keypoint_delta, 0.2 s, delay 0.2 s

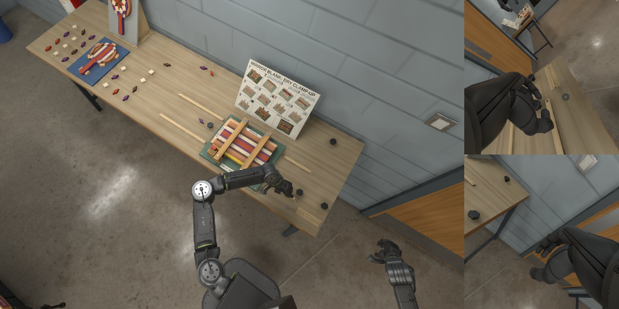R 586 1124 64, 0 100 -1, 57 1 82, 27, tips 12 20 104, 20 59 105, 5 59 105, -8 34 56, -18 33 50. L 237 1237 321, 0 100 0, -92 0 38, 12, tips 14 -22 91, 14 -57 92, 5 -36 62, -8 -34 55, -18 -32 50. Base. Camera 1355, 0 92 39, 100 0 0

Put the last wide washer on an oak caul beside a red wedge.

R501501500503499503498499496t500500500r500500500l500500500 L542555459501501508502500492t500500499i500500499m500500500r500500500l500500500 B500500500
